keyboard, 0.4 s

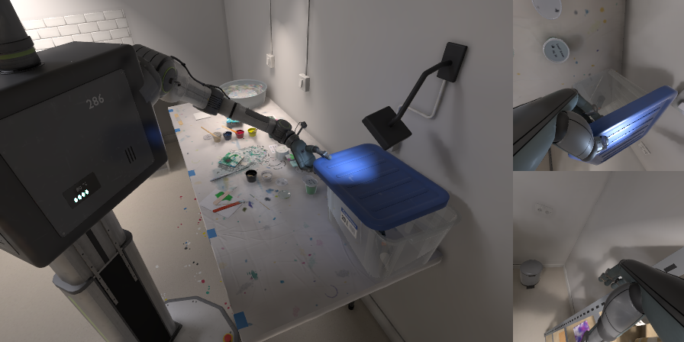R -212 219 -42, 0 100 0, 91 0 -41, 114, tips 18 -13 147, 25 124 148, 5 125 149, -15 125 145, -33 123 122. L 238 662 914, 62 -25 -75, -22 -96 14, 5, tips 19 -40 148, 30 -63 149, 5 -63 148, -15 -61 144, -32 -62 130. Camera 903, -4 60 80, 100 7 0

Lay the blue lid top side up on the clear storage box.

L> f5 z23 thumb -1 11 1 index -2 -14 0 middle 0 -14 1 ring 0 -13 0 little 0 -19 0
